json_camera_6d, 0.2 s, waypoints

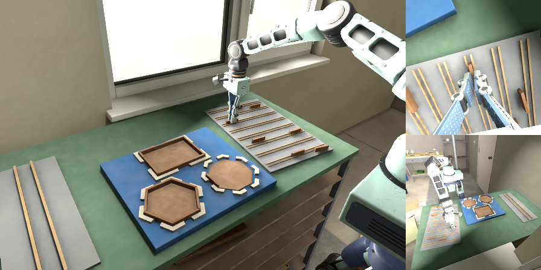R 122 -73 1176, -4 83 55, -48 -50 72, 5. Base. Camera 620, 4 -83 -55
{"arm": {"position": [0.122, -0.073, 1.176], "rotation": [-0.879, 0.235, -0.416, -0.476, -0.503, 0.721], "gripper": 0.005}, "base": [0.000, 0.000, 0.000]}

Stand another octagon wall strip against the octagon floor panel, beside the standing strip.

{"arm": {"position": [0.122, -0.077, 1.173], "rotation": [-0.879, 0.234, -0.416, -0.475, -0.506, 0.720], "gripper": 0.000}, "base": [0.000, 0.000, 0.000]}
